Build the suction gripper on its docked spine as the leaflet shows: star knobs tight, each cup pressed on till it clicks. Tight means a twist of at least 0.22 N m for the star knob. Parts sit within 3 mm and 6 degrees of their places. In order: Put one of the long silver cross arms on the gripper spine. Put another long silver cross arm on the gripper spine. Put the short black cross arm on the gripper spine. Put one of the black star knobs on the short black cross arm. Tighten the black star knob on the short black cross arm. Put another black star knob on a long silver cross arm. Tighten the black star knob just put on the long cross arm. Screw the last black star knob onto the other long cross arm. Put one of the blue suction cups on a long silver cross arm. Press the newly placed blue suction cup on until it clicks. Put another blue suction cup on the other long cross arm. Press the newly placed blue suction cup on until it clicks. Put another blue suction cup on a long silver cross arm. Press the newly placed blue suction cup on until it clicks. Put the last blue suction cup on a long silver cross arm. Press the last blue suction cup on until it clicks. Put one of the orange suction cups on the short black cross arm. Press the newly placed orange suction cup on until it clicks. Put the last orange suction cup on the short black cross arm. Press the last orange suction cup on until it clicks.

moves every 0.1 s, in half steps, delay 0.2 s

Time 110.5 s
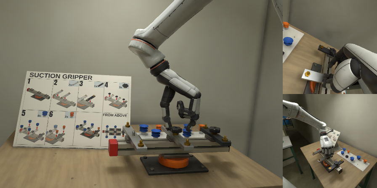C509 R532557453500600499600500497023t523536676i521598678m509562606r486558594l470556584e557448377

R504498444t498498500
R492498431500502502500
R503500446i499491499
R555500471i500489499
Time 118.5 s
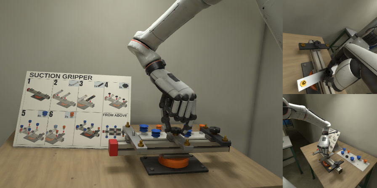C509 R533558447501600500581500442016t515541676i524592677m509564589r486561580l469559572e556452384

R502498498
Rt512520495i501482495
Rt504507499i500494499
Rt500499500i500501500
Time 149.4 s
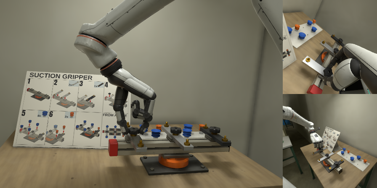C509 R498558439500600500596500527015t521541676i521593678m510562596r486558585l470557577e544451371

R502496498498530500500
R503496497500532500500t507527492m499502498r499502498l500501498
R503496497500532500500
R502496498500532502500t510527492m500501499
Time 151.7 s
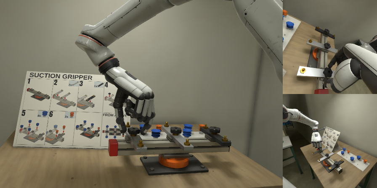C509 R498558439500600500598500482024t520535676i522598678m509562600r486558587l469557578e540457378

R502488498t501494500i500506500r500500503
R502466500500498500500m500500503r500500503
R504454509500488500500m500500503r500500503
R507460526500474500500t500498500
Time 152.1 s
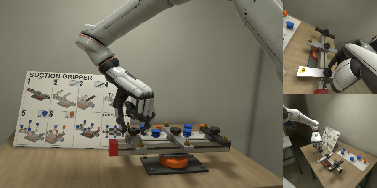C509 R498557439500600500598500482026t521533676i521600678m509562603r486558591l470555584e540457378

R510476541500466500500
R510486549500464498500
R510492551500462498500
R509496553502462500500
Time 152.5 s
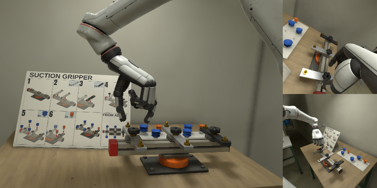C509 R499549444500600500600500499033t521529676i522605678m509562605r486558593l470555584e543455377

R511498552502462502500
R511500553502462500500
R511502553502462500500
R510504551502462500500
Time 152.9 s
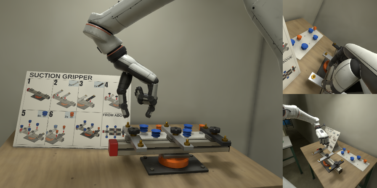C509 R501548456500600499596500528033t521528677i522605678m509562606r486558593l470555584e545454377

R510504551503462503500
R510506551503462503500
R511506552502464500500
R510508551502464500500
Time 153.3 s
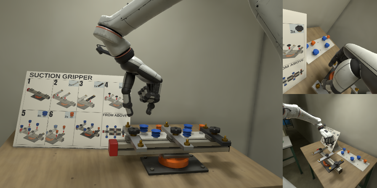C509 R503550469500600499582500558033t521528677i522605678m509562606r486558593l470555584e549452378

R509508553503462503500
R510508551503462503500
R512510550503462503500
R510512551503462503500
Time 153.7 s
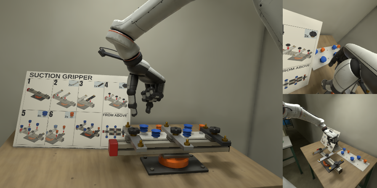C509 R505552481501600499562500579033t521528677i522605678m509562606r486558593l470555584e552451380

R510512551502464502500
R510512551502464502500
R510514551503462503500
R510516549503462503500
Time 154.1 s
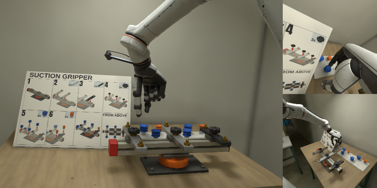C509 R507555492501600499537501593033t521528677i522605678m509562606r486558593l470555584e555452383

R510518549502462502500
R510518549501462504500
R508520547501464504500
R509522545503464503500
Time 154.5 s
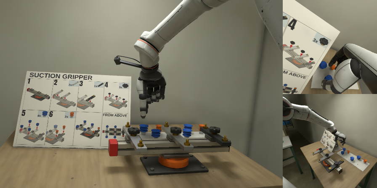C509 R508558502502600499512501599034t521528677i522605678m509562606r486558593l470555584e557454388

R507524544503464503500
R508530541501464504500
R507532532501468504500
R506528522503474505500
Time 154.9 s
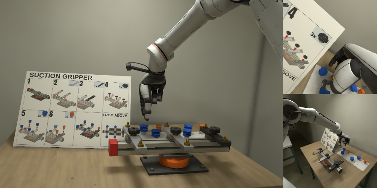C509 R510564513502600499483501599034t521528677i522605678m509562606r486558593l470555584e560458395

R502518509503482505500
R502508502
hold
hold
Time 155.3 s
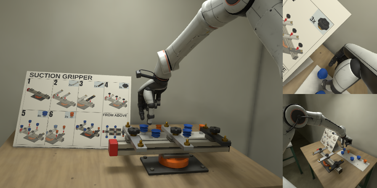C509 R511570518501600500463500593034t521528677i522605678m509562606r486558593l470555584e561463401

hold
R500498498500500500500
R500500498
R497510495
R493522492
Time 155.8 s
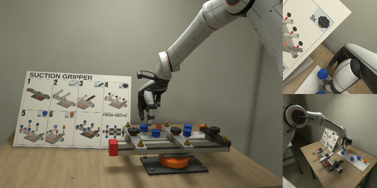C509 R511570518500600500463500593034t521528677i522605678m509562606r486558593l470555584e561462401

R493530492
R495532495
R499528496
R501520496
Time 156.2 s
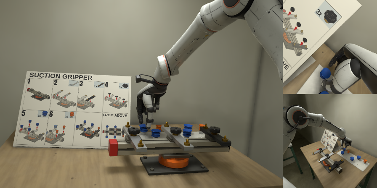C509 R510575517500600500463500593034t521528677i522605678m509562606r486558593l470555584e560464402

R500510498
hold
hold
Rt500503500i500498500
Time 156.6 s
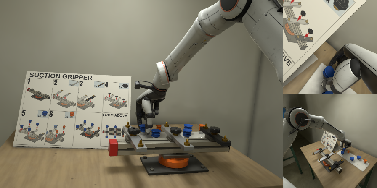C509 R509580517500600500463500593034t521528677i522605678m509562606r486558593l470555584e560466404

Rt500508500i500492500
Rt500512500i500488500
Rt500511500i500488500
Rt500502499i500497499m500500499
Rt501504498i501495498m500500496r500500497l500501497
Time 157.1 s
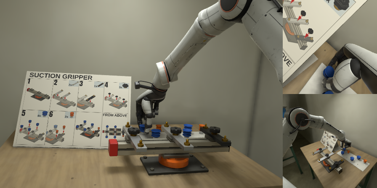C509 R509580517500600500463500593020t521538677i522595678m509562606r486558593l470555584e560466404

Rt501506498i501494498m500499495r500500496l501501496
Rm500500495r500500496
Rm500500495r500500496l501501496
Rm500500496r500500496
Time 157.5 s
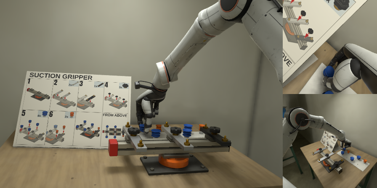C509 R509580517500600500463500593018t522539676i522594677m509562602r486558591l470556582e560466404

Rm500500496r500501496l501501497
R500496498m500500496r500501496l500501497
R501478496m500500496r500501496l500501497
R501458494m500500496r499501496l500501497
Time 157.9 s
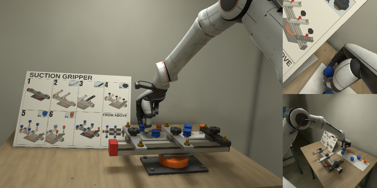C509 R509580517500600500463500593016t522540676i522593677m509562596r486558585l470557577e560465404

R503434486
R505420478i500495499m500501497r499502498l500501498
R502410470500494500500
R500412463498488500500m500502498r500502498
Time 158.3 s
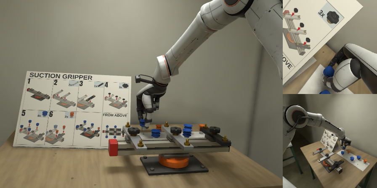C509 R509569515500600501463499593016t522540676i522593677m509562591r486559581l469559574e562459398

R499412457498480500500
R497416448498470500500
R495422440498466500500
R490428430498466500500
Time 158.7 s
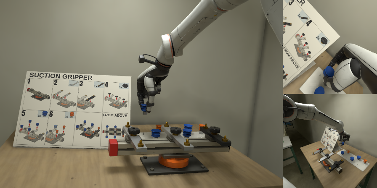C509 R509550507500600501453499588017t522540676i522592677m509564589r486561580l469559572e566451387

R486442421496466501500
R482454414496466501500
R477470409496464501500
R473486406496464499500
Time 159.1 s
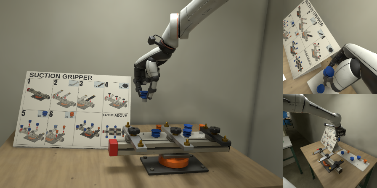C509 R506536491500600501432499573017t522540676i522592677m509564589r486561579l469559572e571444376

R471504408496466499500
R468518411498468502500
R468534428498480502500t500505499
R467546446496492501500
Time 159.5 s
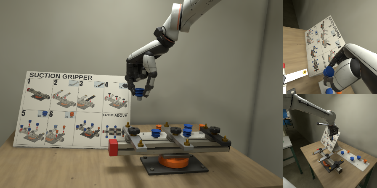C509 R500535471501600501415500553017t522540676i522592677m509564589r486561579l469559572e573441367

R472542478
R483532504
R491516512
hold
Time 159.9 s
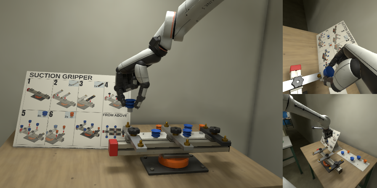C509 R493544463501600500412500548016t522541676i522592677m509564589r486561579l469559572e570442368

hold
hold
R504510489
R507522479
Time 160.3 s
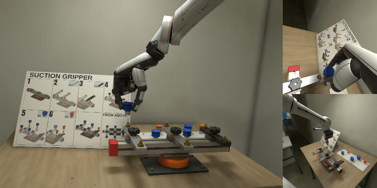C509 R492545464500600500412500548017t522540676i521593678m509564589r486561579l469559572e570442369

R506524481
R504520491
R503520497
R502520498
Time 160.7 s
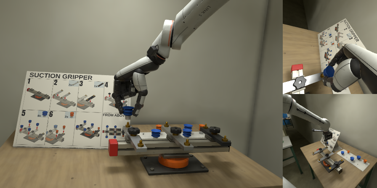C509 R493550461500600500412500548018t521539676i521594678m509564589r486561579l469559572e570442369

hold
hold
R502498498500500500500
hold
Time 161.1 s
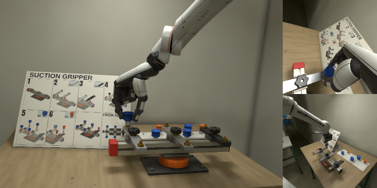C509 R493553461500600500412500548018t521539676i521594678m509564589r486561579l469559572e569442370

Rt500505499i501495499
Rt500502500i500498500
Rt500499500i500501500
Rt500499500i500501500
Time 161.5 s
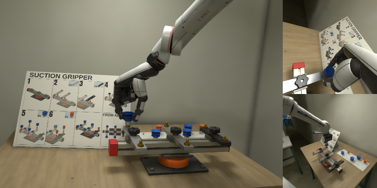C509 R493553461500600500412500548019t521539676i522594678m509564589r486561579l469559572e569442370

Rt500498500i500502500
Rt500498500i500502500
Rt500496500i500504500
Rm500499505r500498503l501498503
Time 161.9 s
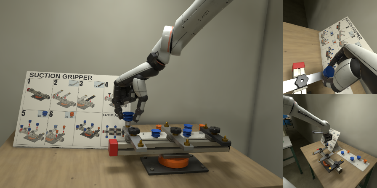C509 R493553461500600500412500548022t521537676i521597678m509564589r486561579l469559572e569442370

Rt500497500i500503500m500498510r500499505l500499505
Rm500497511r500496507l501496505
R502494498t500498500m499500509r500498508l501498507
R502474498m499500503r500499507l500500505
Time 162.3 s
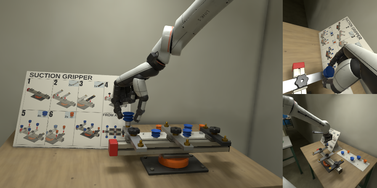C509 R493553461500600500412500548027t521533676i521600678m509562596r486559584l469558576e569442370

R502454498m500500503r500501505l501500505
R514454493m500500503r500500503
R525468487r500500502l501500502
R534486483m500501502l500500501
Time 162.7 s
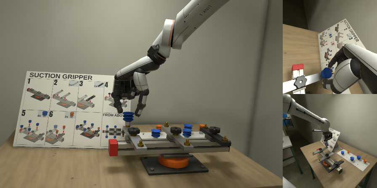C509 R494546460500600500412500548028t521532676i521601678m509561603r486558592l470556583e571441366

R537502481r500500501
R525514489
R511522496
R502524498
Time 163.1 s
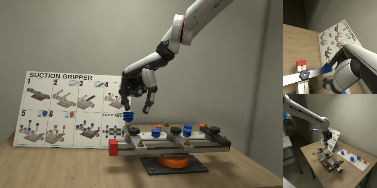C509 R501546457500600500412500548029t521532676i521601678m509562605r486557594l470555584e575439362

R503530497
R505530497
Ri499502501
Ri499503501
